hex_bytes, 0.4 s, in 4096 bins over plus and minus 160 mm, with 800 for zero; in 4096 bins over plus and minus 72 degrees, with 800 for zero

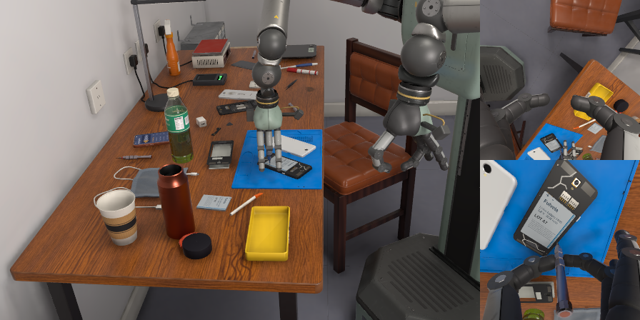R 24 709 1279, -3 100 0, 0 0 -100, 5, tips 0 -13 129, 23 81 144, 0 10 131, -23 81 144. L 266 553 884, -17 98 -8, -91 -18 -37, 26, tips 0 23 129, 23 -102 129, 0 -21 131, -23 -102 129. Base. Camera 770, -4 49 87, 100 8 0

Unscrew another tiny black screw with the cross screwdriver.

8308007FD7D880125FFFF800800800800800800800800800800800800800800800800800800CA1800800800800800800800800800800800800800800800
